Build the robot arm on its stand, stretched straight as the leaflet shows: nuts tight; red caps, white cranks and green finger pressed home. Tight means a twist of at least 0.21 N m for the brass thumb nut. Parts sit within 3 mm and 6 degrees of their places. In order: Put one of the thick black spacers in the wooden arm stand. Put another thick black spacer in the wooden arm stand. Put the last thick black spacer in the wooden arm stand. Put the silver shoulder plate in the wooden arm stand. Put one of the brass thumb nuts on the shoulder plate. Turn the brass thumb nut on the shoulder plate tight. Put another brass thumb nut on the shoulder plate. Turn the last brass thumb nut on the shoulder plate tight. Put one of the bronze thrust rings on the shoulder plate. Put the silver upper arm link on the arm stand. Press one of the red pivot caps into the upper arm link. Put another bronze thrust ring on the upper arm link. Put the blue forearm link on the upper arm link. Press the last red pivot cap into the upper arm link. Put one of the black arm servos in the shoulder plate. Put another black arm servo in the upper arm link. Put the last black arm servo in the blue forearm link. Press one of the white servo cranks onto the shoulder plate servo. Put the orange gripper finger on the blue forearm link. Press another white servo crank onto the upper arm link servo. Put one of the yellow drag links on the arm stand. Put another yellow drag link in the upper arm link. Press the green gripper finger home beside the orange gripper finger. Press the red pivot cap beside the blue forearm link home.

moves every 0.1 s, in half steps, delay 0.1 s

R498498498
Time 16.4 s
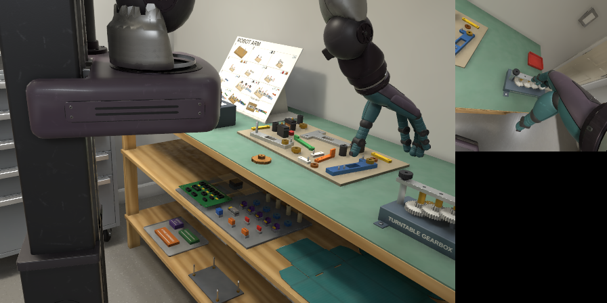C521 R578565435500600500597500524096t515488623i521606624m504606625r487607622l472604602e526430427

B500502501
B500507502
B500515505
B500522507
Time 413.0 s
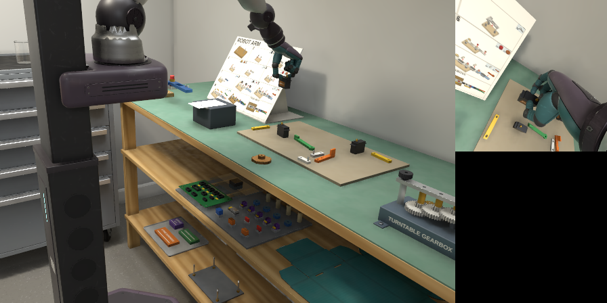C521 R551567604501600500589500546007t518531607i519561608m507545562r490543556l478542551e477451558

R377498587500494500500
R377498585
R377498585500494500500
R387498580
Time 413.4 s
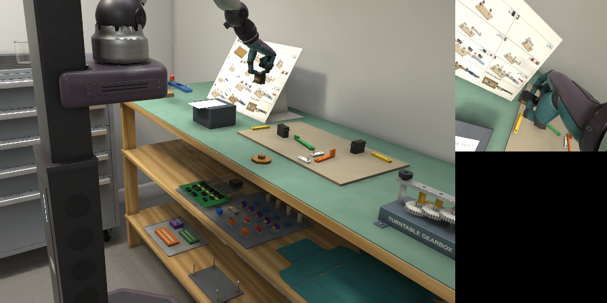C521 R531567618500600500587500548007t518531607i519561608m507545562r490543556l478542551e459451569

R402498570500496500500
R429498549
R459498527
hold
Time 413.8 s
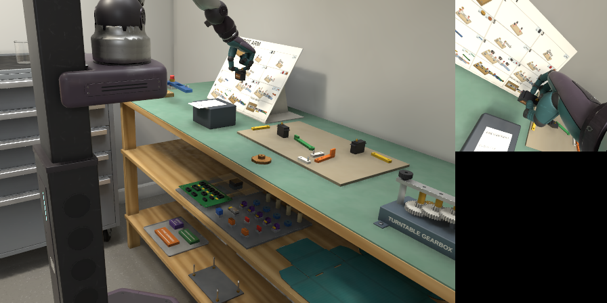C521 R516567629501600500586500550007t518531607i519561608m507545562r490543556l478542551e442455576

hold
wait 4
R500496496
hold
hold
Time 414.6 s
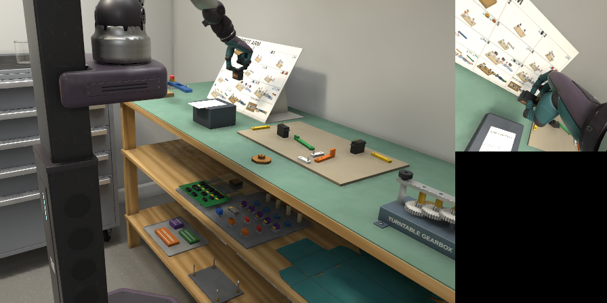C521 R515567630500600500586500550007t518531607i519561608m507545562r490543556l478542551e439455577

R500498496
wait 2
B500503500
B500511500
B499523500
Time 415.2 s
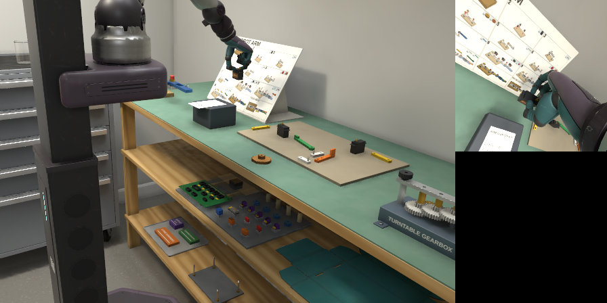C521 R515567630500600500586500550007t518531607i519561608m507545562r490543556l478542551e439455577

B499536500
B499546500
B500552500
B500556500
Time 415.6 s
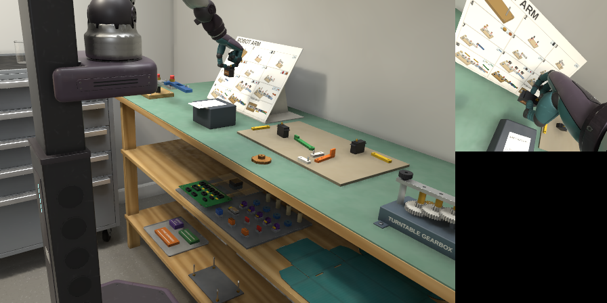C521 R505567644500600500586500550007t518531607i519561608m507545562r490543556l478542551e431455589

B499558500
B499557500
B499552500
B500545500
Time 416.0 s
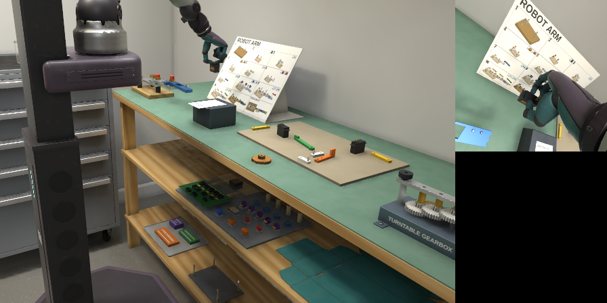C521 R491567665501600500586500550007t518531607i519561608m507545562r490543556l478542551e418455609

B500536499
B500525499
B499513500
hold
